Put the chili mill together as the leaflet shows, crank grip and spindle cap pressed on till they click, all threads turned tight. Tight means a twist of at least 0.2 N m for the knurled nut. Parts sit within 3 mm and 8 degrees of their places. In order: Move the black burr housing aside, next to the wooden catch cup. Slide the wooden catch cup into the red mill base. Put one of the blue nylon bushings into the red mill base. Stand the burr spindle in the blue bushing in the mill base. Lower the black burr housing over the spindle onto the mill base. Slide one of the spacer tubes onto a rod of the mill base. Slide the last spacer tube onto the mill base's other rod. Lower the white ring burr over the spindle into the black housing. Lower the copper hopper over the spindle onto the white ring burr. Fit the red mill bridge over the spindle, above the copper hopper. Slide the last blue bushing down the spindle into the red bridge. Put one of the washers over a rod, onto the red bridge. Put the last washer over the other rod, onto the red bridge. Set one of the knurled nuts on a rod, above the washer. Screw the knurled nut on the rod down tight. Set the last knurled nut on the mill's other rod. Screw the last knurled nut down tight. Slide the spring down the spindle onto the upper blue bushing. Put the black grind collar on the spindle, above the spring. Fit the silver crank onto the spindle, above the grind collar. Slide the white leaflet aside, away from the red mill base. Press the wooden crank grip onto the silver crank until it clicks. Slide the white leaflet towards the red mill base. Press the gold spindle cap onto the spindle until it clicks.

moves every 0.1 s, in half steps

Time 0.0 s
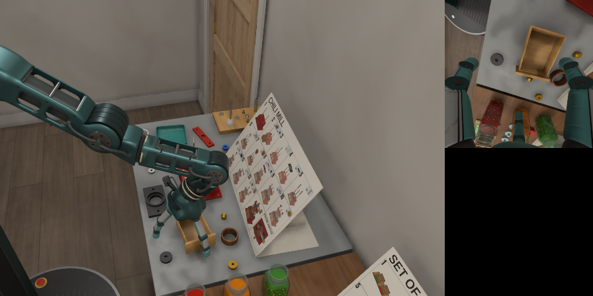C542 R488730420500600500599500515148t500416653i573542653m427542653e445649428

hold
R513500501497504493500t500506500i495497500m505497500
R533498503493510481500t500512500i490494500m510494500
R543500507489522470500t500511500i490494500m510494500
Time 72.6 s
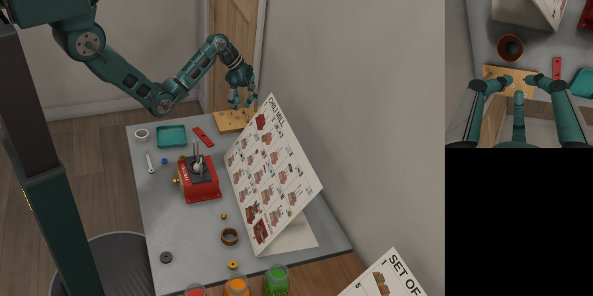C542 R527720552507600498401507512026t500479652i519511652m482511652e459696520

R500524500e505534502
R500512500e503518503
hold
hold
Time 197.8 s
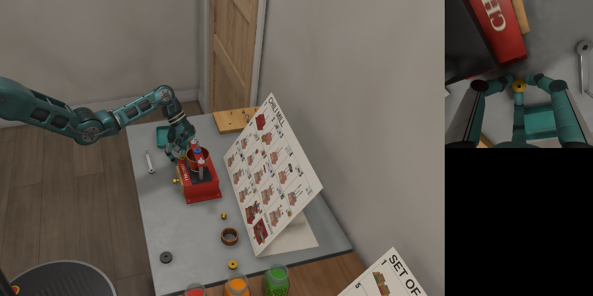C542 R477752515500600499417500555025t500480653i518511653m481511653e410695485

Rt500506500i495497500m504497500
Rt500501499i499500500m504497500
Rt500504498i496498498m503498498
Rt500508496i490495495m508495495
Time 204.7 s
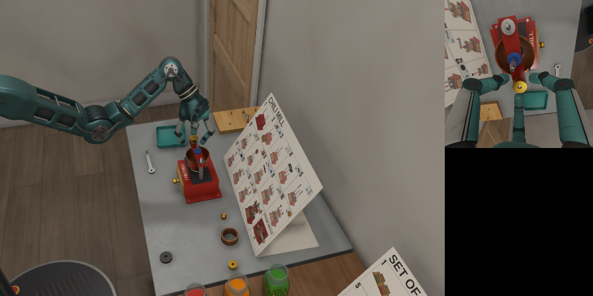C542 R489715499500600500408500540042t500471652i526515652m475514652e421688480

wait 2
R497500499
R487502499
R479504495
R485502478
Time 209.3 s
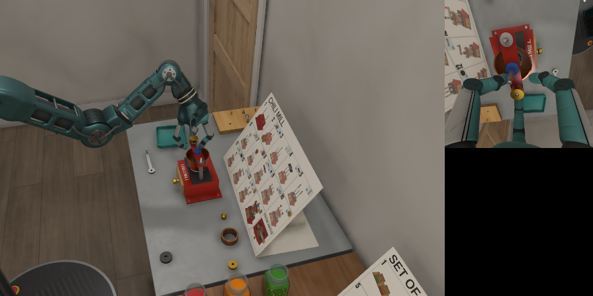C542 R490715495500600500408500539046t500472652i526515652m469518654e421689477

R536502538m506497498
R502500546m502499499
R472496545
R450498538
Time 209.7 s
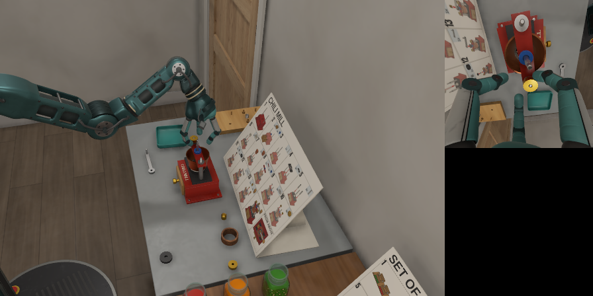C542 R492716502499600499408500540048t500470653i532518654m474515652e423685482

R446500516i493496498
R456504480
R476502453i499500500
R496502437
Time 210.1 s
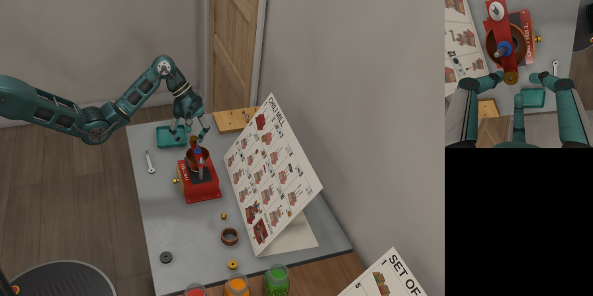C542 R484716501501600500408501539048t500463654i526515652m474515652e417692480

R516500445t500508498
R539498473
R551500500t500499500
R551500522t500498501
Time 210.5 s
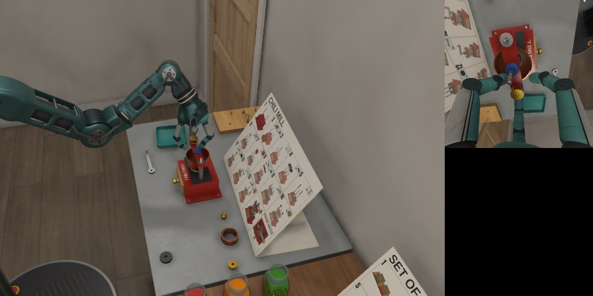C542 R490715495500600500408500539047t500471652i526515652m469518653e421689477

R536502538m506497499
R503500548m502499500
R474498546
R452498537
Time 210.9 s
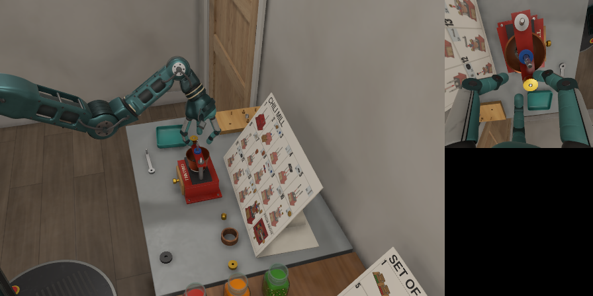C542 R492716502499600499408500540048t500470653i533519654m474515652e423685482

R445500514i492495498
R456502480i496498499
R476502453i499500500
R496504437
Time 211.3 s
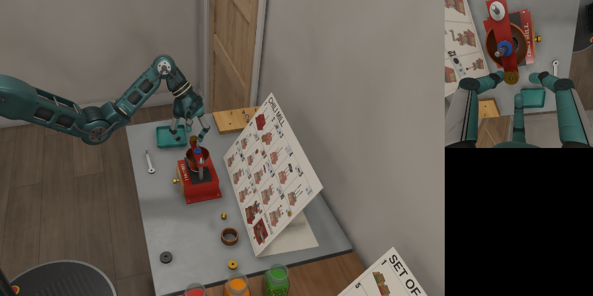C542 R484716501501600500408501539047t500464654i526515652m474515653e417691480

R514500446t500508498
R537496473
R551500500t500500499
R553502521t500498501
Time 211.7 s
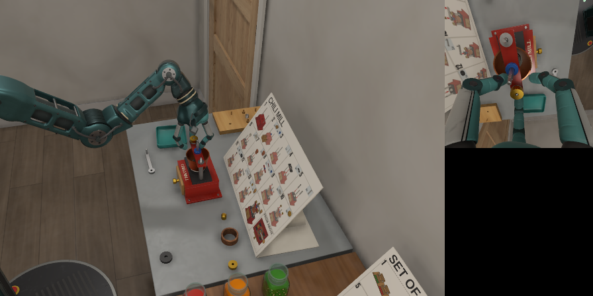C542 R490715495500600500408500539046t500472652i526515653m469518654e421689477

R536502538m506497498
R503500548t500499501m502499499
R474496546t500499500
R452498537
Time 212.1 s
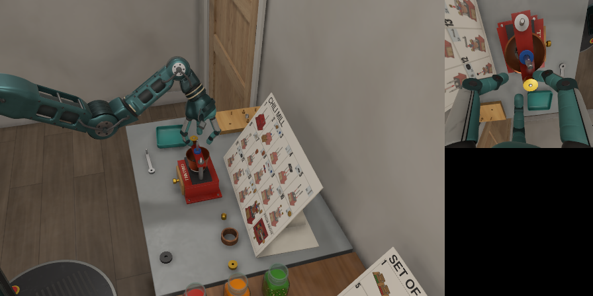C542 R492716502499600499408500540048t500470653i532519654m474515652e423685482

R446500516i492496498
R456504480i496498499
R476502453i499500500
R496502437t500505499
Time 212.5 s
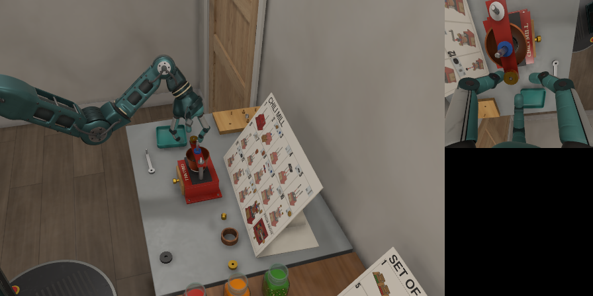C542 R484716501501600500408501539048t500463654i526515652m474515652e417692480

R514500446t500508498
R537496473
R550500496t500499500
R542502499
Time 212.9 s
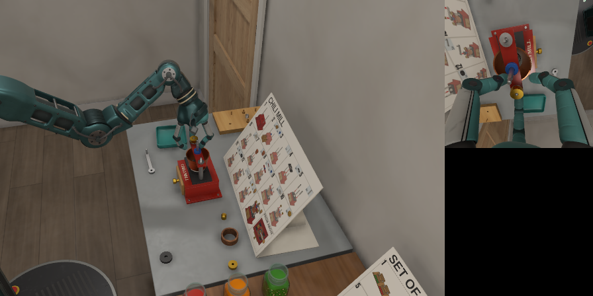C542 R489715495500600500408500539046t500472652i526515653m469518653e421689477

R522502496t500498501m506497499
Rm506497499
hold
R497498503m505497499
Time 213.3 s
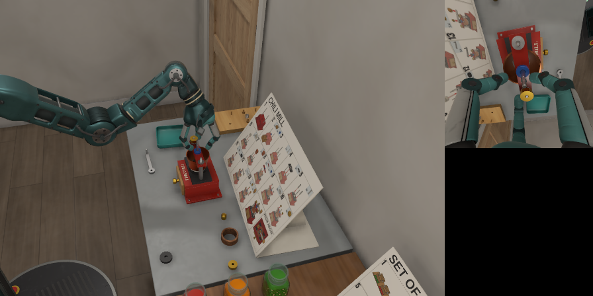C542 R493716494500600500408500540046t500470653i526515653m471517653e423688477

R506500521500500500500m506497499
R513500540
R499498549m501499500
R477500547m498501500
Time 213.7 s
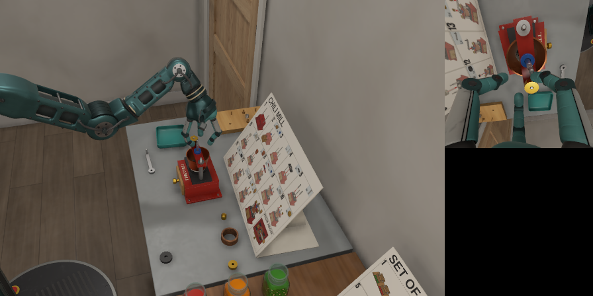C542 R494716500500600499409500540045t500470653i530518654m476514652e424685480

R456500536
R447500513i492496498
R454502481
R474500454i499499500
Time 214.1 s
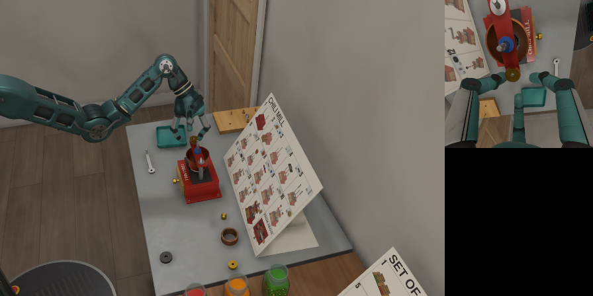C542 R485715504502600500408501540046t500465654i526515652m474515652e418690481

R497502439
R516500445t500509498
R539498473t500504499i501500500
R551500500t500500499
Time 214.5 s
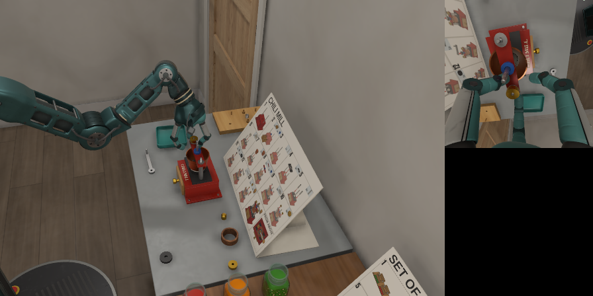C542 R487715494500600500408500539045t500472652i526515653m470517653e420691477

R551502522t500497501
R536502538m506497499
R503500548
R474498546m501500500
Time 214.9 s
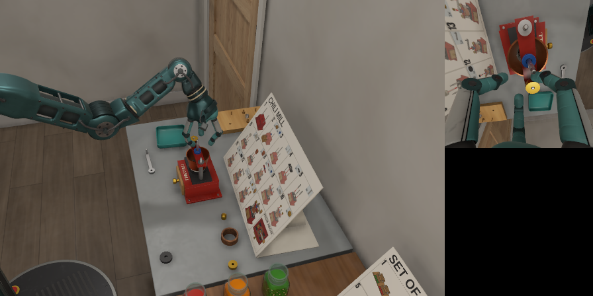C542 R494716500499600499408500540047t500469653i531518654m474515653e424684480

R451498535
R445500514i492495498
R456504480
R474502454i499499500
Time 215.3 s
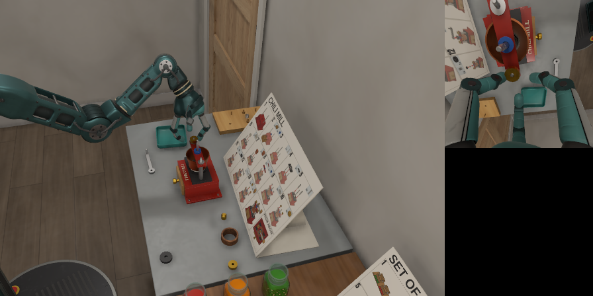C542 R485715504502600500408501540046t500465654i526515652m474515653e418690481

R497502439t500505499
R516500447t500508498
R539498473
R551500500
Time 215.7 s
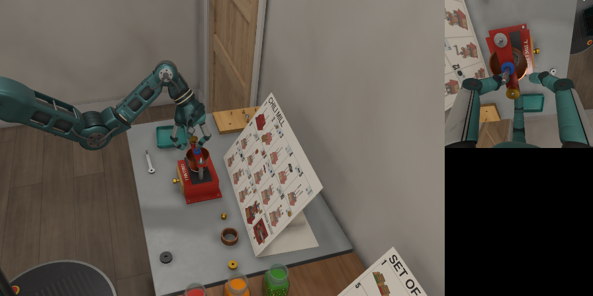C542 R487715494500600500408500539046t500471652i526515653m470517654e420691477

R551502522t500499500
R536502538t500499500m506496498
R503500548t500499500m502499499
R473496547
